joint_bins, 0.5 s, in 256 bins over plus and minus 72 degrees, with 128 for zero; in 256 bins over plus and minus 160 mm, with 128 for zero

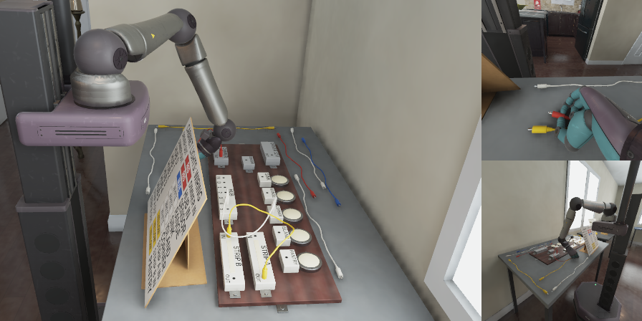R joints -61 87 -24 86 -125 -71 36, 225 210 801, -21 -49 -85, -92 40 0, 0, tips 18 35 106, 19 57 108, 7 43 65, -9 40 58, -21 40 53. Torso joints 853. Base. Camera 259 -981 1510, 12 88 -46, 99 -11 6

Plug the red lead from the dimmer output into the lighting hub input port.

114 100 133 154 121 129 108 0 128 128 128 128 128 128 128 128 128 127 129 127 128 128 128 128 128 128 128
